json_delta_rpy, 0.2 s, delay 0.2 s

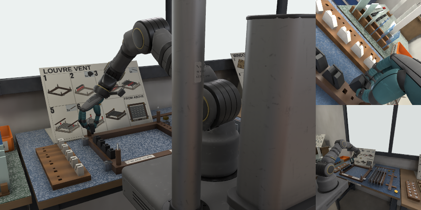R 543 143 73, 0 0 -100, -1 100 0, 11, tips 13 27 104, 18 51 105, 4 51 105. Base. Camera -446 440 421, 83 -49 -26, -51 -86 -1

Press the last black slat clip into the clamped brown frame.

{"arm": {"position": {"x": 0.2, "y": -0.1, "z": -1.6}, "rotation": {"roll": 0.0, "pitch": 0.0, "yaw": 0.3}, "grip": 0.00}}
